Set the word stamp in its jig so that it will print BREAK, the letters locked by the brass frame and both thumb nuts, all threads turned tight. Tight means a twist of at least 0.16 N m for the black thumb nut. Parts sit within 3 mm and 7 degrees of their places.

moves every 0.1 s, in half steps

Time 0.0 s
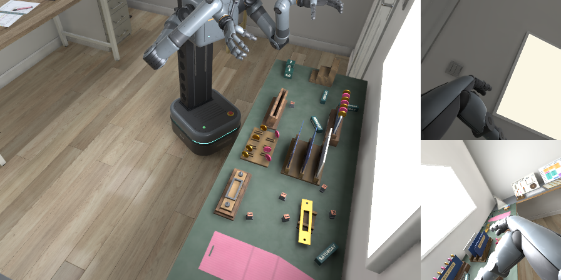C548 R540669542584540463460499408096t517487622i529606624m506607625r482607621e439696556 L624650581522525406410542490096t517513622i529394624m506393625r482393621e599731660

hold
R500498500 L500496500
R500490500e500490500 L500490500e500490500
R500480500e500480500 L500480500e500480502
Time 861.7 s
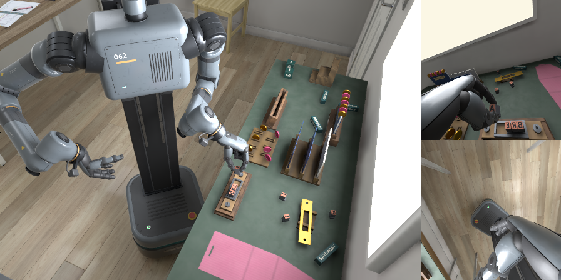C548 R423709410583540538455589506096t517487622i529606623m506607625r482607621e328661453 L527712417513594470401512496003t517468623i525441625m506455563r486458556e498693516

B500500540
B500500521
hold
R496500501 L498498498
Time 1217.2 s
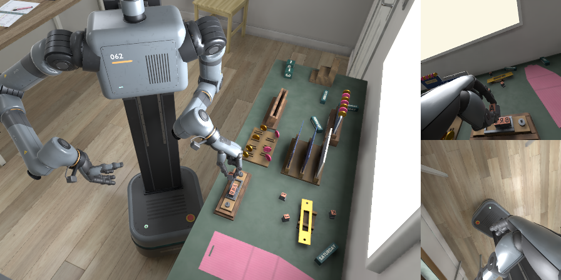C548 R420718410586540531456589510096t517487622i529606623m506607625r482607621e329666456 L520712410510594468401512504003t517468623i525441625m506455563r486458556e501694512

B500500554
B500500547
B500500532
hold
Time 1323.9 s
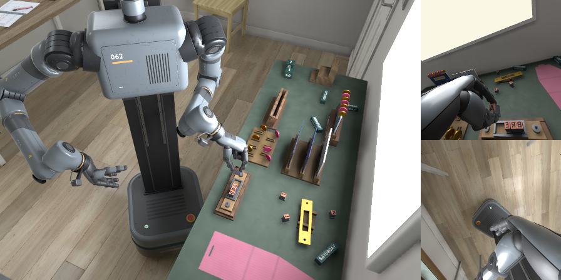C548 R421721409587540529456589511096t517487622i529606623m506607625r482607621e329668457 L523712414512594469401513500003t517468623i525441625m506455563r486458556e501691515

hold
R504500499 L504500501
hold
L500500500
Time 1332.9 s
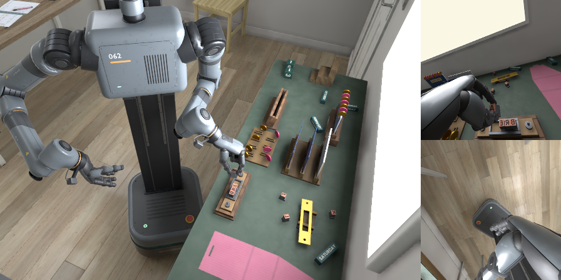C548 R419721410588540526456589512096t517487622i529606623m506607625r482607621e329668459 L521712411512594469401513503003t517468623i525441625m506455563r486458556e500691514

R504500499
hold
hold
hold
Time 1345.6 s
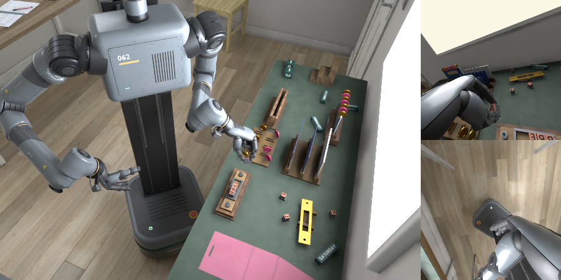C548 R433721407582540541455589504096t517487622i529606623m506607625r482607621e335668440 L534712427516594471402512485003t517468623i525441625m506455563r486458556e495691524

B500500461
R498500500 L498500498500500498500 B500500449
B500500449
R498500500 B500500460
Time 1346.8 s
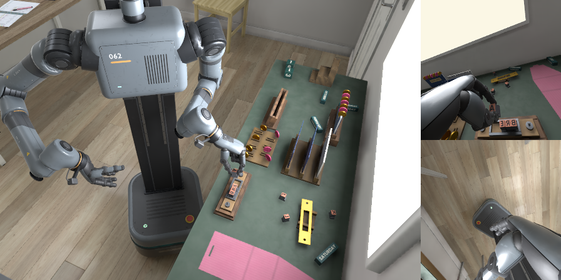C548 R420721410588540527456589512096t517487622i529606623m506607625r482607621e329668459 L522712412512594469401513502003t517468623i525441625m506455563r486458556e501691514

L484496483502506502500
L481498480500506500500
L483502479498506500500
L489502488
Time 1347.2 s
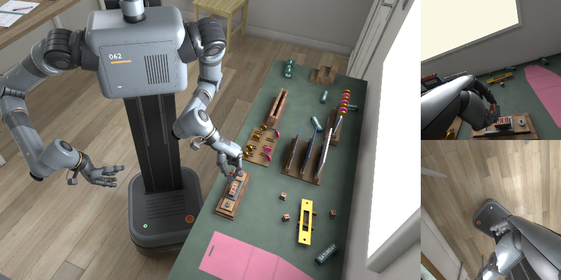C548 R420721410588540527456589512096t517487622i529606623m506607625r482607621e329668459 L519712408510594468401512507003t517468623i525441625m506455563r486458556e500693511

L495502497500502500500
L500500500500502500500
L500500500
B500500501
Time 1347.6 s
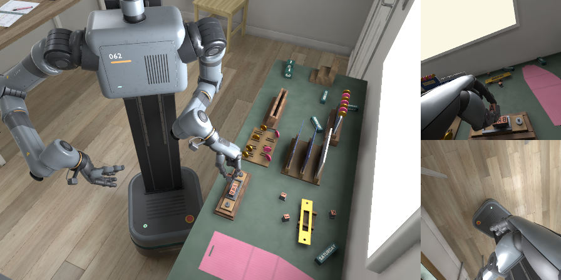C548 R420721410588540527456589512096t517487622i529606623m506607625r482607621e329668459 L518712408509594468401512508003t517468623i525441625m506455563r486458556e501693511

B500500511
B500500529
R502500500 L502500502t502484495 B500500546
B500500553
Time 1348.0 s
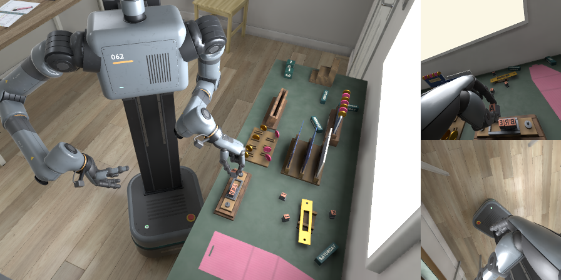C548 R425721408586540533455589509096t517487622i529606623m506607625r482607621e331668451 L523712414512594469401512501003t516468623i525441625m506455563r486458556e498693515

B500500547
B500500532
hold
R496500501 L498498498
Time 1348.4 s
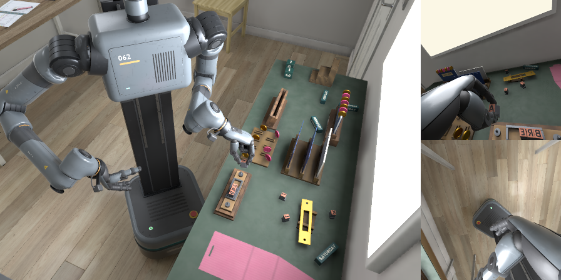C548 R434721407581540542455589504096t517487622i529606623m506607625r482607621e335668439 L531712423515594470401512490003t515467623i525441625m506455563r486458556e495693521

hold
Lt505484495
hold
hold
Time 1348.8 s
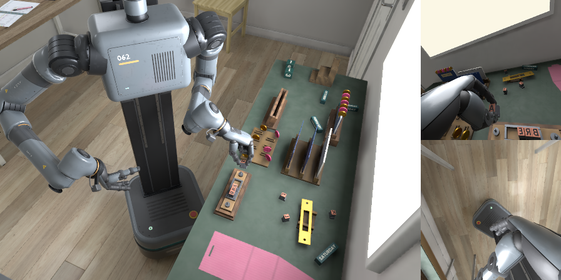C548 R433721407582540541455589504096t517487622i529606623m506607625r482607621e335668440 L530712422514594470401512491003t515468623i525441625m506455563r486458556e495693520

hold
L500500502
L507498511500496500500e513498505
L513496520502494500500e515496511
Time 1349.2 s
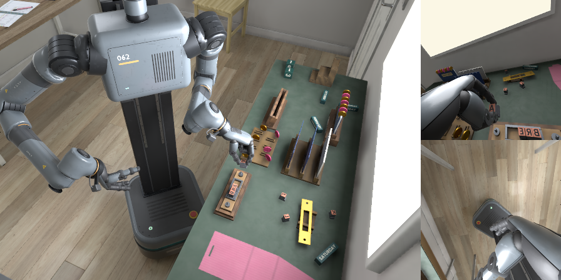C548 R433721407582540541455589504096t517487622i529606623m506607625r482607621e335668440 L531712423515594470401512490003t515468623i525441625m506455563r486458556e496693521

L516498523502492500500e506492515
L516502523500492500500e498490517
L507502515e499494513
L501500506500498498500
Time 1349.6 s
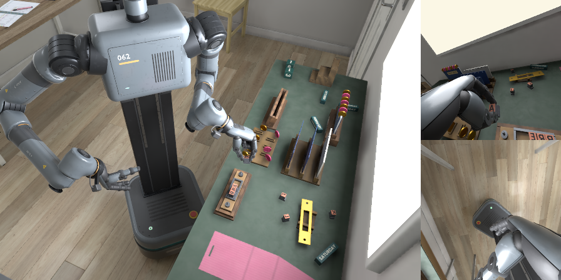C548 R433721407582540541455589504096t517487622i529606623m506607625r482607621e335668440 L533712427516594471402512485003t515468623i525441625m506455563r486458556e497691524

L500500500
hold
hold
hold
Lt506484495 B500500495
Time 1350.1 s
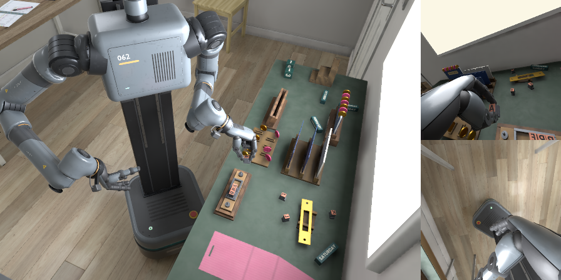C548 R433721407582540541455589504096t517487622i529606623m506607625r482607621e335668440 L533712427517594471402513485003t515468623i525441625m506455563r486458556e497691524

B500500480
B500500462
R498500500 B500500449
L498500498 B500500449
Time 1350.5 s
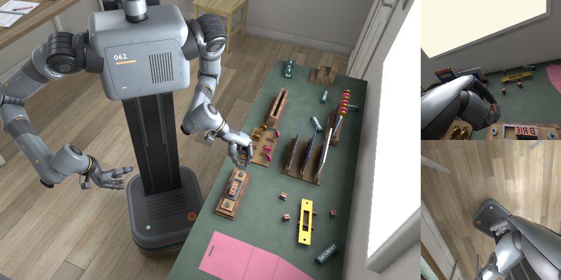C548 R425721408585540533455589508096t517487622i529606623m506607625r482607621e331668451 L528712419514594470401513494003t517468623i525441625m506455563r486458556e500691519

B500500458
B500500477
L502500502
L504500501
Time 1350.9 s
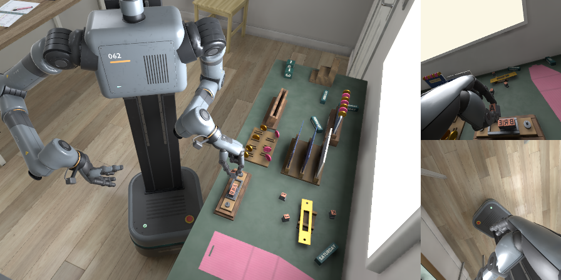C548 R419721410588540526456589512096t517487622i529606623m506607625r482607621e329668460 L521712411512594469401513503003t517468623i525441625m506455563r486458556e503691513

R502500500
hold
hold
hold
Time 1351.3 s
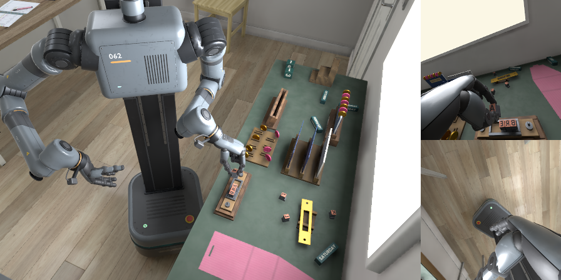C548 R419721410588540526456589512096t517487622i529606623m506607625r482607621e329668459 L522712412512594469401513502003t517468623i525441625m506455563r486458556e503691514

hold
L492498492500504502500
L484496483500506502500t503484495
L481500480500508500500
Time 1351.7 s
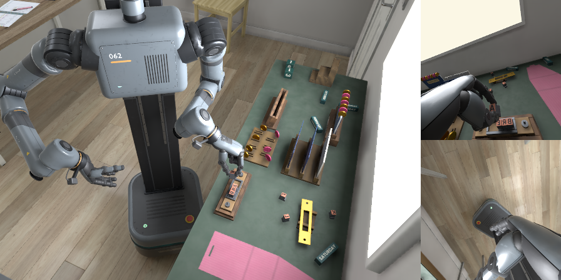C548 R419721410588540526456589512096t517487622i529606623m506607625r482607621e329668459 L520711410510594469401512505003t517468623i525441625m506455563r486458556e503692512

L481504482500508500500
L489502488
hold
L500500500
hold
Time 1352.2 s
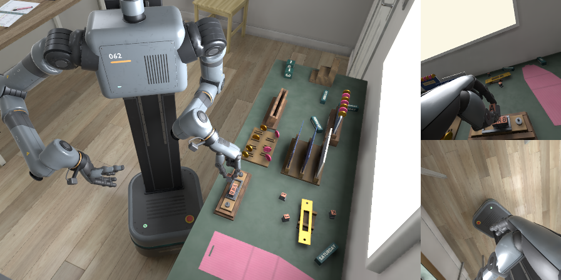C548 R419721410588540526456589512096t517487622i529606623m506607625r482607621e329668459 L518712407509594468401512508003t517468623i525441625m506455563r486458556e503693510

B500500502
B500500512
B500500529
R502500500 L502500502 B500500546
